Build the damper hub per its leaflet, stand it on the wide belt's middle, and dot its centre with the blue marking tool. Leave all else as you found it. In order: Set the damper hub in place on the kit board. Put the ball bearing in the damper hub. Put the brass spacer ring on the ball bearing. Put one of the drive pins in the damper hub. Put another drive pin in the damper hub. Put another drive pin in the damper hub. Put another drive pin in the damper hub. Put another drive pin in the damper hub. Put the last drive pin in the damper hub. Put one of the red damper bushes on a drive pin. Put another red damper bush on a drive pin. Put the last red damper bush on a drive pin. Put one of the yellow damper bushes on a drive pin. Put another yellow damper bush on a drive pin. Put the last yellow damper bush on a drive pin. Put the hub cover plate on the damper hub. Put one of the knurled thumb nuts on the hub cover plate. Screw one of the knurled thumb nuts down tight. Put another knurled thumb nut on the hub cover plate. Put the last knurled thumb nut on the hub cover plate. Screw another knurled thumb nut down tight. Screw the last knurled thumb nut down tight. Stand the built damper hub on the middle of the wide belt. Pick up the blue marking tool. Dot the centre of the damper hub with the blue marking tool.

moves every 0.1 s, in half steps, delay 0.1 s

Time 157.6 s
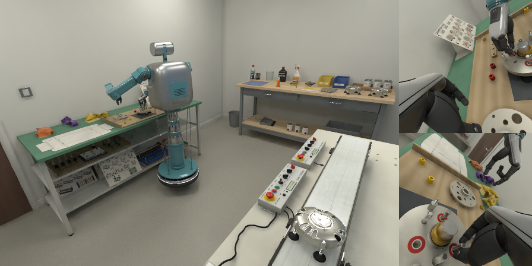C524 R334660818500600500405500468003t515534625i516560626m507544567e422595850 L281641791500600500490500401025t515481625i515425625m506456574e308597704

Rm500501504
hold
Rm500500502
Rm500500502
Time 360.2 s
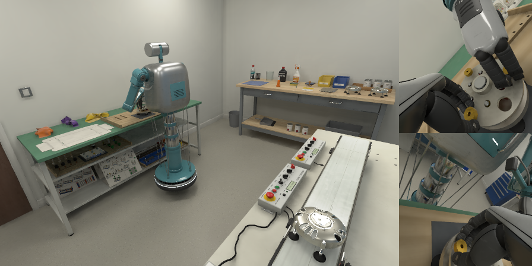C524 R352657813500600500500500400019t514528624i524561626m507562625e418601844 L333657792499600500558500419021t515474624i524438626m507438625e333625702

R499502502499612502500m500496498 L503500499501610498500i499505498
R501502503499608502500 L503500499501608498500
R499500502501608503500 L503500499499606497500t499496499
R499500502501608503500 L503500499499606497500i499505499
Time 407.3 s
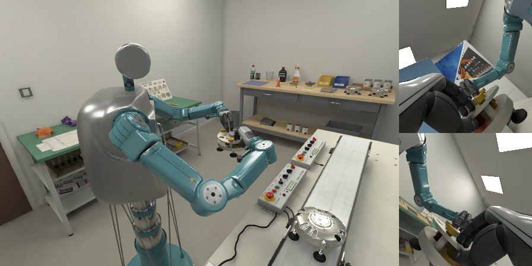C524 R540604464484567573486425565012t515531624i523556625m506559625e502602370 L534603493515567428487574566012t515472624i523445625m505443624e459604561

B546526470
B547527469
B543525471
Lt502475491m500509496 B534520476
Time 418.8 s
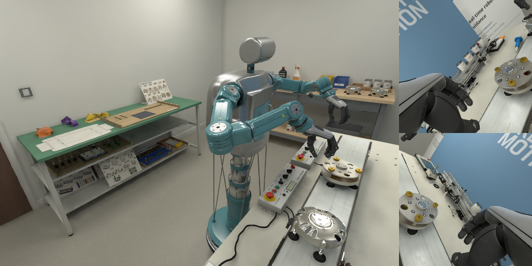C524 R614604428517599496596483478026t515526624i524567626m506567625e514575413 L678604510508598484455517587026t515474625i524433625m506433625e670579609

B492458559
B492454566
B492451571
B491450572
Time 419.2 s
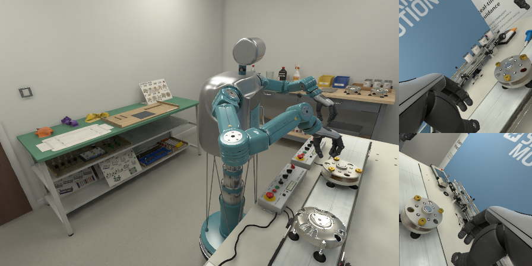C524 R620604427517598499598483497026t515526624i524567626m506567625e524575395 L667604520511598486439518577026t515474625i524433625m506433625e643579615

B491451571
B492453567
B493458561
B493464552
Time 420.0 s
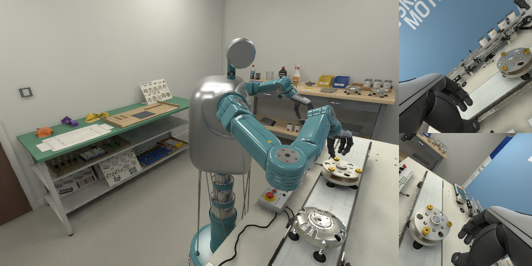C524 R630604428517598505594483529026t515526624i524567626m506567625e552575365 L644604532515598490417518553026t515474625i524433625m506433625e587579613

hold
hold
hold
hold
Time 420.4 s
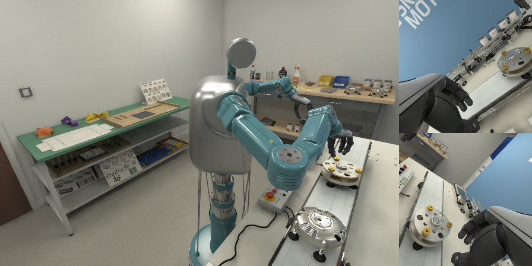C524 R631604429517598505594483530026t515526624i524567626m506567625e553575365 L644604532515598490417517553026t515474625i524433625m506433625e586579613

hold
hold
R499512468500510504500t500498500i500502500m500502500
R499524434499520511500t500492500i500508500m500508500
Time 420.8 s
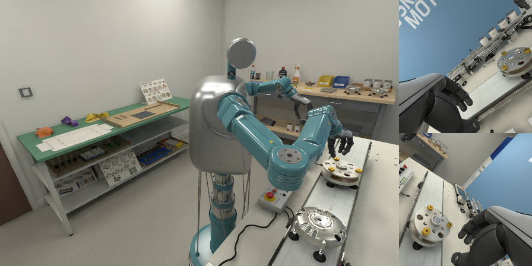C524 R631604428516599505594483529026t515526624i524567626m506568625e553575364 L644604532515598490417517553026t515474625i524433625m506433625e586579613

R499532411497528514500t500488500i500512500m500511500
R500536405496530516500i500509500m500509500
R500538402496530516500
R499536400497530514500
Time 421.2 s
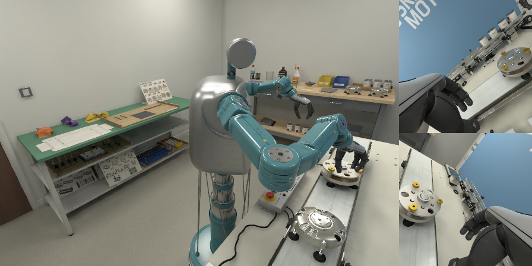C524 R630611409506600501599494509048t515515624i524579626m506578625e546573362 L644604532515598490417517553026t515474625i524433625m506433625e586579613

R499536400497532514500
R500536402498532517500
R500536402498532517500
R500538401496530516500
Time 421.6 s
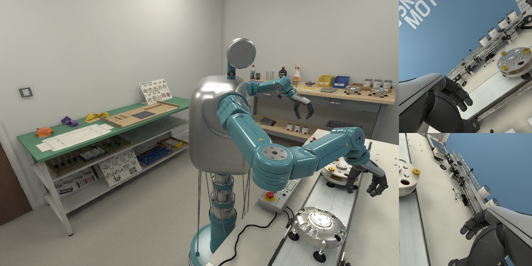C524 R630619387494600500599506486050t515514624i524579626m506579625e542572361 L644604532515598490417517553026t515474625i524433625m506433625e586579613

R500540402496530516500
R499544404496532516500
R500552410496532516500
R501558417495530513500e525516509
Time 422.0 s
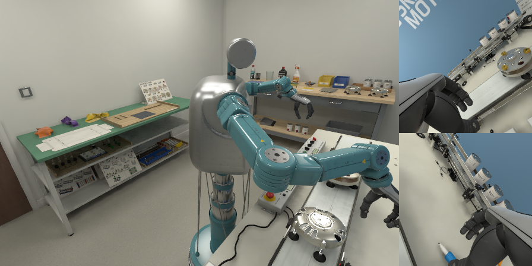C524 R629628366482598500591517463050t515514624i524579626m506579625e543573361 L644604532515598490417517553026t515474625i524433625m506433625e586579613

R500566423496524512500e522516509
R500574428496516507500
R499584434497510505500
R499588443498508504500
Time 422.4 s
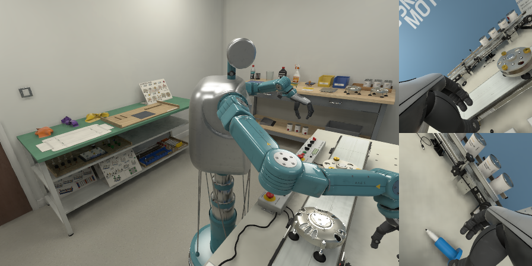C524 R629643350474597502583523449050t515514624i524579626m506579625e548577363 L644604532515598490417517553026t515474625i524433625m506433625e586579613

R501582455498508504500
R500570466496506503500
R501542480
R501516494
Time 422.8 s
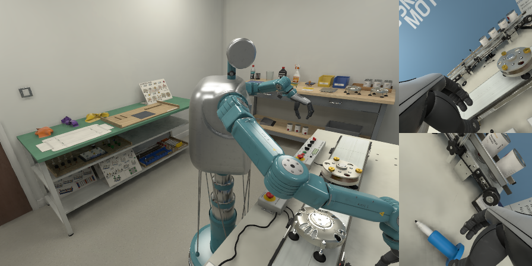C524 R628659341471596503579525445050t515514624i524579626m506579625e554585368 L644604532515598490417517553026t515474625i524433625m506433625e586579613

hold
hold
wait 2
R502498501
hold
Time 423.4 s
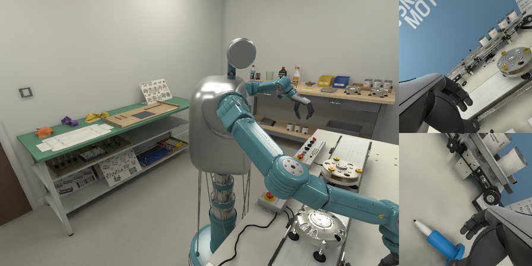C524 R628660340472596502580525445050t515514624i524579626m506579625e555586368 L644604532515598490417517553026t515474625i524433625m506433625e586579613

hold
R502500501
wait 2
R499528497
R498556495503500499500
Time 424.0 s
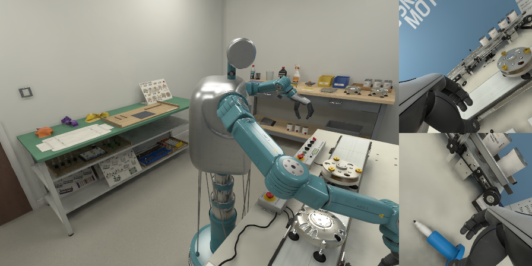C524 R629660341472596502580525445050t515514624i524579626m506579625e555586368 L644604532515598490417517553026t515474625i524433625m506433625e586579613

R497560496
R499550497
R499544497
R500540500
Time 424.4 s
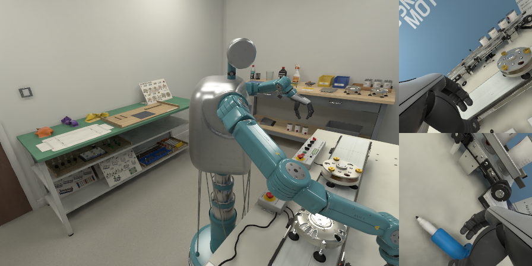C524 R628671340472596504580525445050t515514624i524579626m506579625e558591372 L644604532515598490417517553026t515474625i524433625m506433625e586579613

R500538500
R500534500
R500522500
R500508500
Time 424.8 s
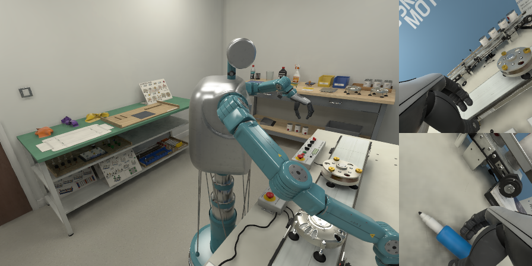C524 R628679340472596504580525445050t515514624i524579626m506579625e562595377 L644604532515598490417517553026t515474625i524433625m506433625e586579613

hold
Rt500504500i500497500m500497500
Rt500506500i500495500m500495500
Rt500506500i500495500m500495500
Rt500505500i500494500m500495500
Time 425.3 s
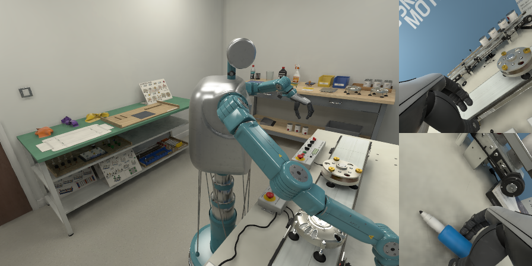C524 R628680340472596503580525445044t515517624i524576626m506577625e563596377 L644604532515598490417517553026t515474625i524433625m506433625e586579613

Rt500504500i500494500m500495500
Rt500504500i500494500m500495500
Rt500504500i500494500m500495500
Rt500504500i500494500m500495500
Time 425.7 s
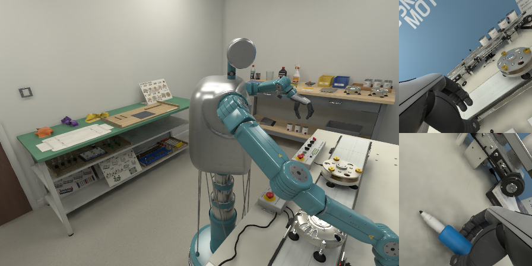C524 R628680340472596503580525445031t515523624i524568626m506569625e563596377 L644604532515598490417517553026t515474625i524433625m506433625e586579613

Rt500499500i500499500m500495500
Rt500503499i499497499m500499499
Rt501510498i499495498m500497498
Rt501516496i499492498m500495498
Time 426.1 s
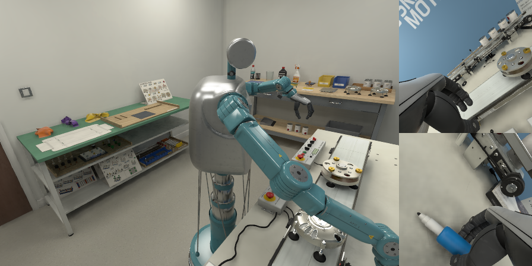C524 R628680340472596503580525445029t515523625i524566626m506566626e563596377 L644604532515598490417517553026t515474625i524433625m506433625e586579613

R500496500t501517496i499492498m500493498
R500472500i499491498
R500444500
R500428500497500501500
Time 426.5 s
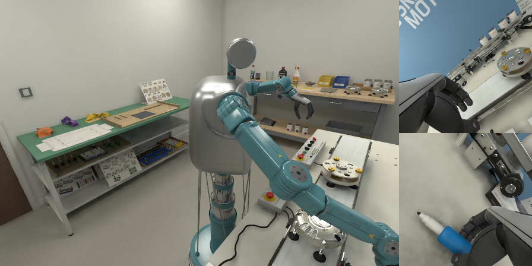C524 R628678340472596503580525445026t515526624i524566626m507567625e561595376 L644604532514598490417517553026t515474625i524433625m506433625e586579613

R502424505496498500500t502515496e472458467
R504410514493494501500e472452467
R504396518487492502500
R504390522485492503500
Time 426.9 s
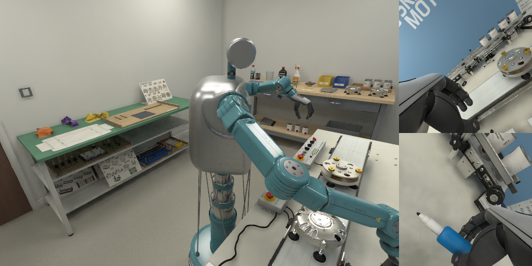C524 R629661341472596499581523446026t515526624i524566626m507567625e555586369 L644604532515598490417517553026t515474625i524433625m506433625e586579613

R507390526485492503500
R511394535485490503500
R513400548483490502500
R516414563478486502500
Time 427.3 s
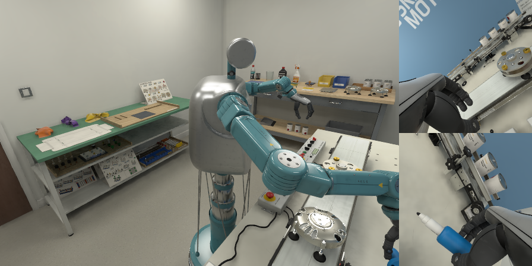C524 R630638346471595486584518449026t515526624i524566626m507567625e551578364 L644604532514598490417517553026t515474625i524433625m506433625e586579613

R521430577473484504500
R525444590468482506500
R527454598466482505500e557506525
R528462605469482504500e566504533
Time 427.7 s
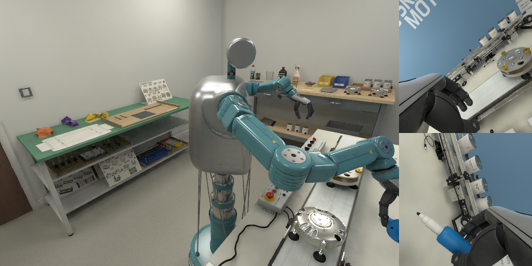C524 R634622361472589464589510456026t515526624i524566626m507567625e556576366 L644604532515598491417517553026t515474625i524433625m506433625e586579613

R527466607469482504500
R526468609468482506500
R528468610466482505500
R528466610467480503500
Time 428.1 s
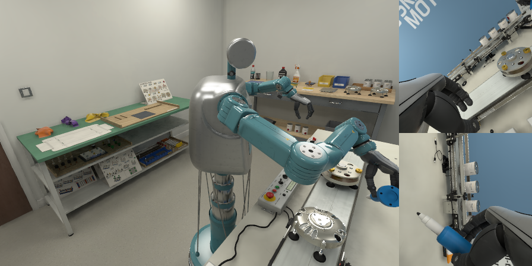C524 R640614383477577441594503467026t515526624i524566626m507567625e571578375 L644604532515598491417517553026t515474625i524433625m506433625e586579613

R527468607469480504500e575482569
R525470602470482505500e575438567
R523472594471484503500e573408572
R524476592471486503500e565410586
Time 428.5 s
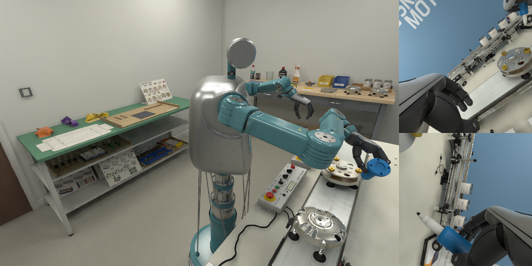C524 R646606405485560421598499481026t515526624i524566626m507567625e587573389 L644604532515598491417517553026t515474625i524433625m506433625e586579613

R525482599470484505500t503515496m499492497e557428602
R525490606469482504500e549456617
R526498609471482503500e538480620
R528508610471482503500e526502618
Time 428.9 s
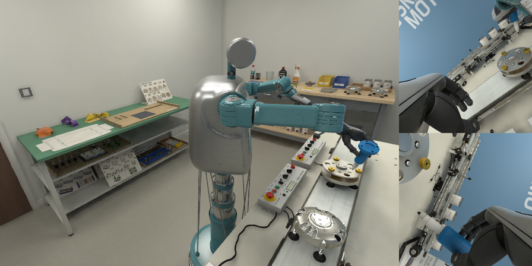C524 R652602426494540408600498493026t516526624i524566626m507566625e600558411 L644604532515598491417517553026t515474625i524433625m506433625e586579613

R528518610471482503500e515524617
R524524601473484504500e506546605
R520524590478486502500e496560584
R514518559486490501500e494548554
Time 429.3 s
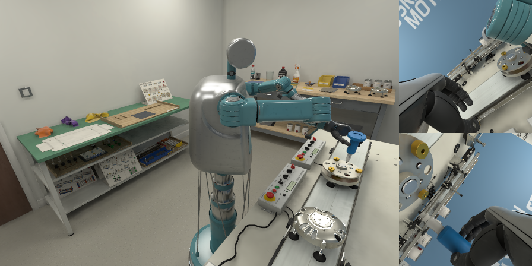C524 R659604451506517402600500506026t517525624i524566626m506566625e604566440 L644604532514598491417517553026t515474625i524433625m506433625e586579613

R507510526493494501500
Rt500515496m499494497
hold
hold
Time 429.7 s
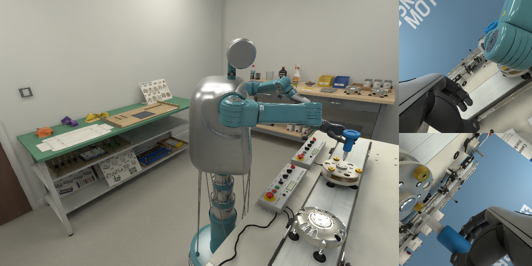C524 R660606457509512401600501510026t517525624i524566626m506566625e603569443 L644604532515598491417517553026t515474625i524433625m506433625e586579613

hold
R497510501
R497520501
R497522501e496526500
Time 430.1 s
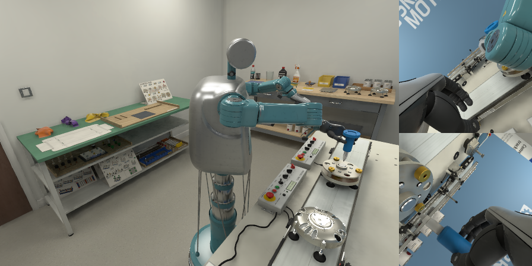C524 R660607457510512401600501510026t516526624i524566626m506566625e603569443 L644604532515598490417517553026t515474625i524433625m506433625e586579613

R499518502e495528497
R500514500e496522498
R500512500e496516498
R500508500
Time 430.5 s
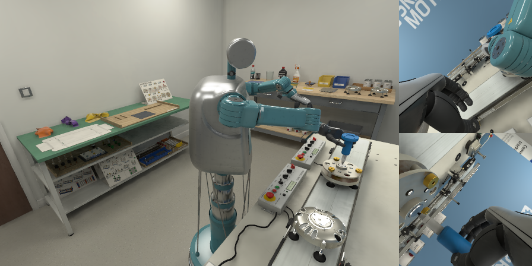C524 R660611457510513401600501510026t516526624i524566626m506566625e602574443 L644604532514598490417517553026t515474625i524433625m506433625e586579613

hold
hold
R500502500
R500490500e501500494
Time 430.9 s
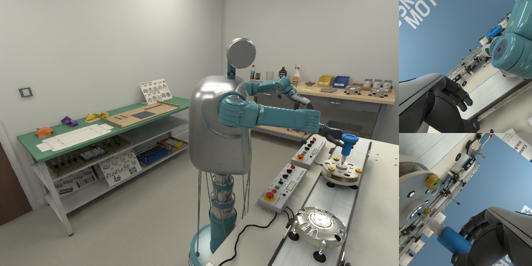C524 R660611457510512401600501510026t515526624i524566626m506566625e602575443 L644604532515598490417517553026t515474625i524433625m506433625e586579613

R500476500e502496488
R501468498e506478494
R498468499e505464498
R498478499e504472500
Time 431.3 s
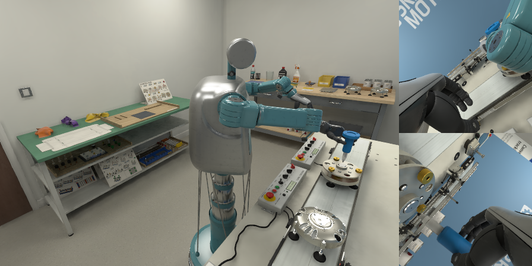C524 R660607457510512401600501510026t515526624i524566626m506566625e602573442 L644604532515598490417517553026t515474625i524433625m506433625e586579613

R500492500
hold
hold
R491490466509506500500e505460473
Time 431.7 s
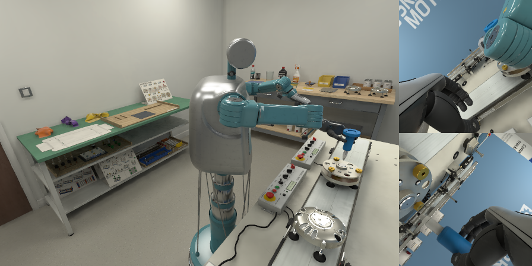C524 R660605457510512401600501510026t515526624i524566626m506566625e603570442 L644604532514598490417517553026t515474625i524433625m506433625e586579613

R482482427519512499500e507434436
R476478399526514498500t500515496m500494498e502434406
R474482391529516497500e492452392
R475486389529518497500e482466389
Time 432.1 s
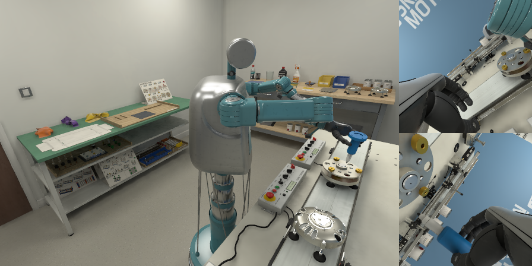C524 R656602441503526404600499503026t515526624i524566626m506566625e604560430 L644604532514598490417517553026t515474625i524433625m506433625e586579613

R474496391530520498500e474466396
R474506391531520496500e464454402
R474512391533520497500e457470402
R471520392533520497500e448494398
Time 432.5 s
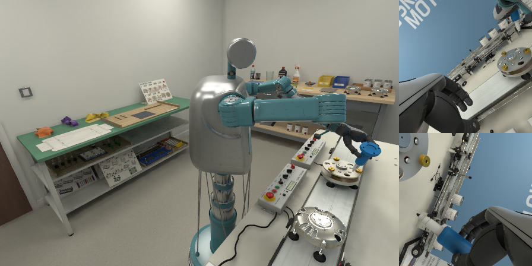C524 R650602418491547412599498489026t514526624i524566626m506567625e598551407 L644603532515598490417517553026t515474625i524433625m506433625e586579613

R473530393533520497500e441508401
R475530394531520496500e432510405
R475532394531518496500e429514415
R473532393531518496500e422520420
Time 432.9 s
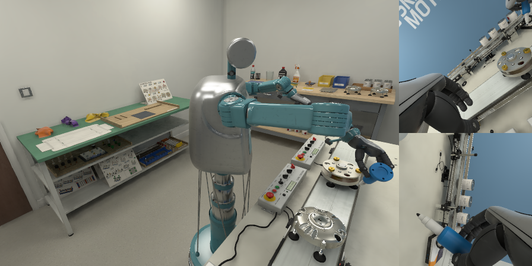C524 R644609395481567429597500474026t514526624i524566626m506567625e586551386 L644604532515598490417517553026t515474625i524433625m506433625e586579613

R473532393533518497500
R473532393533518497500
R473534393531518496500
R472536395531518496500
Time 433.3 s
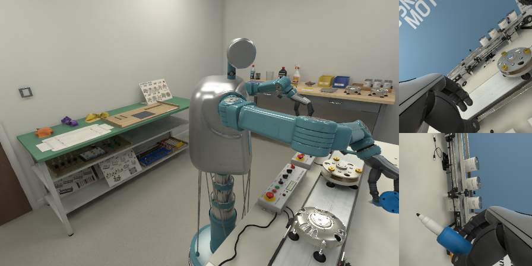C524 R638617373474583450592506462026t514526624i524566626m506567625e569556371 L644604532515598490417517553026t515474625i524433625m506433625e586579613

R475538398531518496500
R476548408531518496500
R479560419531518496500
R484578433524516497500t502514497i498490497m500493498e488518496
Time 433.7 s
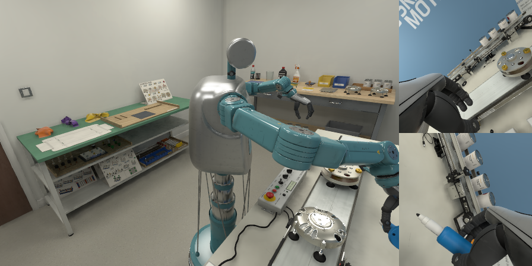C524 R632628353471592475586514452026t514526624i524566626m506567625e556560364 L644604532515598490417517553026t515474625i524433625m506433625e586579613

R486590445520512497500e504522502
R489602460517508498500e514532507
R493606471515508497500e523540512
R496610478515508497500e533548520
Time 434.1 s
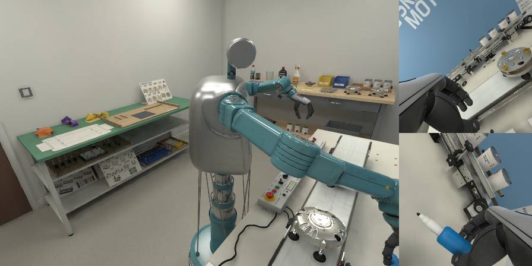C524 R629648343471595492582521447026t514525624i523565625m506566625e556565364 L644604532515598490417517553026t515474625i524433625m506433625e586579613

R497606480513508498500
R496594486510506498500
R498580495505504498500
R498564499t503516496
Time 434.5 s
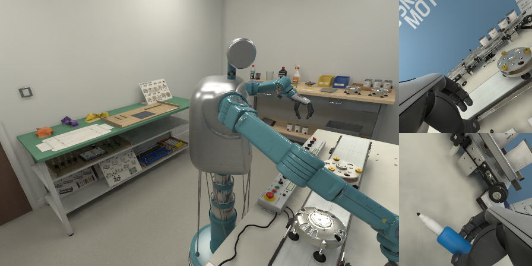C524 R628669340472596503580525445026t514525624i523565625m506566625e563576369 L644604532515598490417517553026t515474625i524433625m506433625e586579613

R500550500
R500536500
R502526501
R500514500
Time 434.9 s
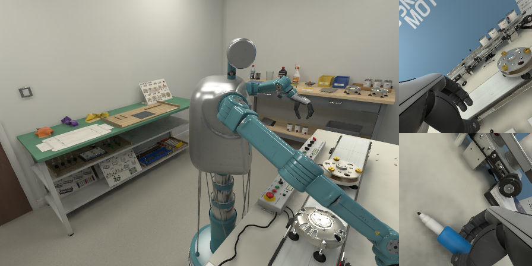C524 R628679340472596503579525445026t515525624i523565625m506566625e567585374 L644604532515598490417517553026t515474625i524433625m506433625e586579613

hold
hold
Rt501512497i499493498m500496498
Rt500504499i500498499m500498499
Rt500499500i500501500m500501500
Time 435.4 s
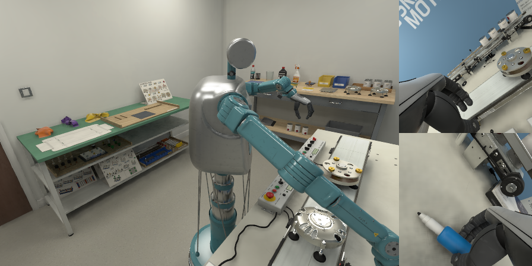C524 R628680340472596503580525445026t515525624i523566626m506566625e568587376 L644604532515598490417517553026t515474625i524433625m506433625e586579613

Rt500499500i500501500m500501500
Rt500498500i500502500m500502500
Rt500498500i500502500m500503500
Rt500495500i500507500m500506500
Rt500492500i500510500m500509500
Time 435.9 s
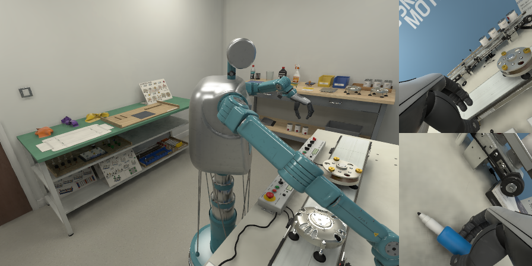C524 R628680340472596503580525445031t515522624i524568625m506569625e568587376 L644604532515598490417517553026t515474625i524433625m506433625e586579613

Rt500494500
hold
Rm500502500
hold
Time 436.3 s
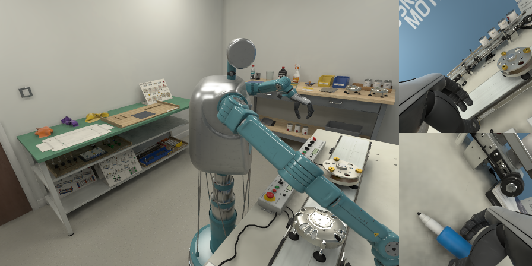C524 R628680340472596503579525445048t515515624i524578626m507578625e568587376 L644604532515598490417517553026t515474625i524433625m506433625e586579613

R500498500
R502480501
R500458500
R500448500
R500446500
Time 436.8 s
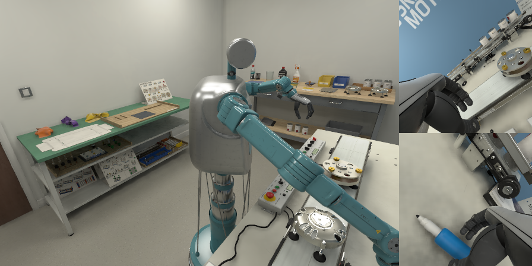C524 R628676340472596503580525445048t515515624i524578626m507578625e566583373 L644604532514598490417517553026t515474625i524433625m506433625e586579613

R500432500e477450474
R500414500e474444473
R499404502e468448474
R500398500e468456479
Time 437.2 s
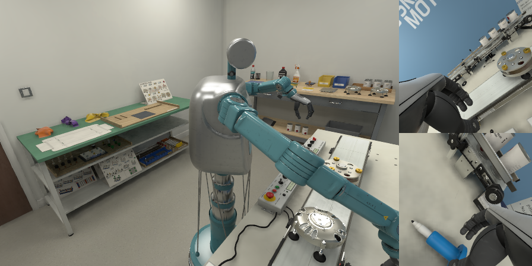C524 R628661340472596503580524445048t515515624i524578626m507578625e561573367 L644604532514598490417517553026t515474625i524433625m506433625e586579613

R500396500e468458483
R500396500e475460487
R498398504
R494400508
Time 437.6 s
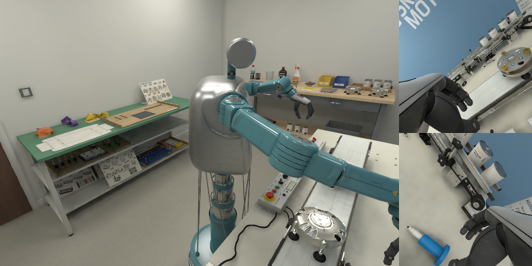C524 R628639340473596503580524445048t515515624i524578626m507579625e554563363 L644604532515598490417517553026t515474625i524433625m506433625e586579613

R483408523
R472420544
R458446566
R449472579
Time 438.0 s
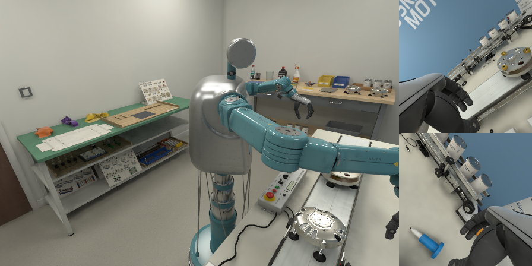C524 R625619345473596503580524445048t515515624i524578626m507579625e546558361 L644604532514598490417517553026t515474625i524433625m506433625e586579613

R444486584
R444492584
R450496578
R458498566
